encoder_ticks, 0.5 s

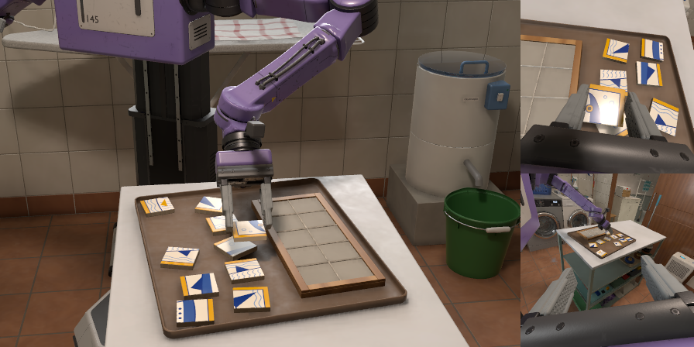R joints 137 128 52 142 116 77 -101, 321 -207 305, 22 95 -23, 93 -13 34, 94. L joints 75 90 79 117 8 61 71, 506 485 69, 63 36 -69, 50 -87 0, 54. Torso joints 789. Camera 1464 895 643, -84 -34 -42, -38 93 1
3602,3507,2639,3669,3364,2929,902,94,2900,3072,2942,3380,2143,2745,2860,54,789

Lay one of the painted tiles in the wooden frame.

3602,3508,2640,3669,3363,2930,901,94,2929,3040,2926,3114,2321,2575,2793,44,789
